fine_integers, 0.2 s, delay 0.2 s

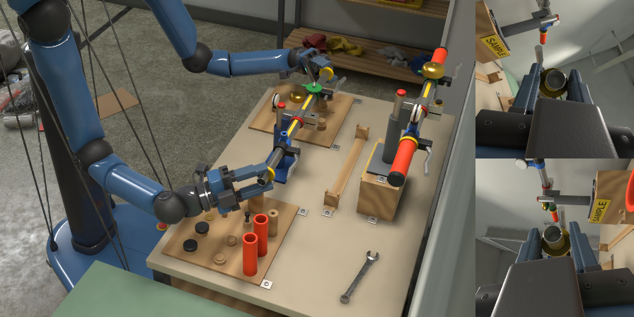R 641 -246 170, 79 58 21, 26 0 -97, 39. L 638 235 171, 61 -71 35, -50 0 87, 38. Base. Camera 1016 -1218 1088, -32 70 -64, 91 40 -1
64061,-24561,16965,-13079,5396,-9127,3870,63802,23492,17141,12494,2098,9584,3765,0,0,0

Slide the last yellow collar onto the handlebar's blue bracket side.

63949,-18741,16982,-13084,5393,-9132,2872,63910,17797,17132,12430,2149,9619,17,1,-2,5
